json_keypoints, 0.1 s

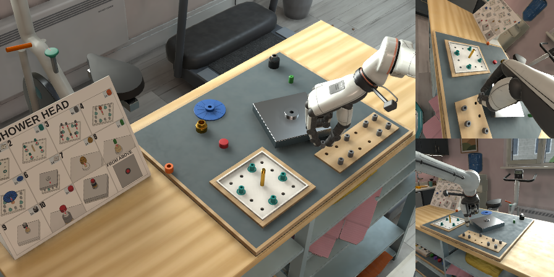R 502 -25 940, 0 -1 -100, 71 70 -1, 0, tips 22 51 177, 23 81 178, 9 63 93, -14 58 82, -30 58 74. Base. Camera -118 938 2008, 54 -48 -69, -67 -74 0
{"arm": {"points": [502.3, -24.3, 1060.1, 494.6, -32.4, 940.2, 508.9, -18.3, 940.0], "thumb": [21.6, 50.5, 176.6], "index": [22.8, 80.9, 178.3], "middle": [8.8, 62.6, 93.4], "ring": [-13.9, 58.3, 82.3], "little": [-30.5, 57.7, 74.5]}, "base": [0.0, 0.0, 0.000]}

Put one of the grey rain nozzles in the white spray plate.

{"arm": {"points": [517.8, 16.6, 1065.2, 510.3, 8.7, 945.3, 524.5, 22.7, 945.2], "thumb": [22.5, 61.2, 173.7], "index": [24.3, 70.1, 174.6], "middle": [8.8, 63.1, 89.4], "ring": [-13.9, 58.8, 80.9], "little": [-30.3, 58.3, 73.0]}}
